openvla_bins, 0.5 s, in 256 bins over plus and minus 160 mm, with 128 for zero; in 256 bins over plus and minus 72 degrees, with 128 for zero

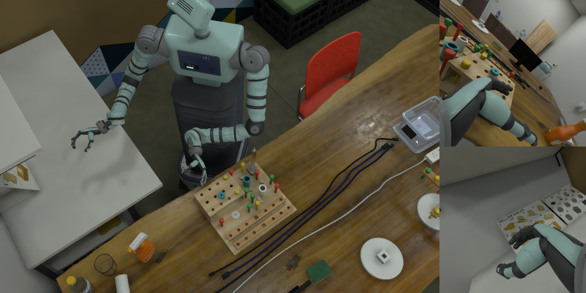R -607 6 1793, -27 93 -26, -96 -28 2, 42, tips 13 12 104, 18 67 105, 3 67 105. L -125 143 1845, -51 79 -32, -84 -53 3, 81, tips 13 10 103, 18 -89 104, 3 -90 105. Base. Camera 1809, -3 -50 -87

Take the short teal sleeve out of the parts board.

128 128 128 128 128 128 134 128 128 128 128 128 128 128 128 128 136 121 144 127 154 119 255 128 128 128 128 128 128 128 128 128 128 128 128
